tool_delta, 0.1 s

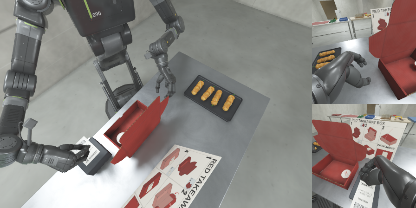R -269 575 123, 34 82 46, 81 0 -59, 0, tips 15 41 124, 24 50 125, 6 50 125, -10 41 61, -22 40 55. L 34 636 416, -27 84 -47, -78 9 61, 42, tips 15 -18 125, 24 -75 125, 6 -76 125, -10 -40 66, -21 -39 59. Base. Camera 747, 0 87 48, 100 0 0

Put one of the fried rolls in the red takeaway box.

R500500500500500500500t500504498i499498499m500498499r500500501l500500500 L458458482504500499501t500500500m500499500r500500501l500500500 B500500500
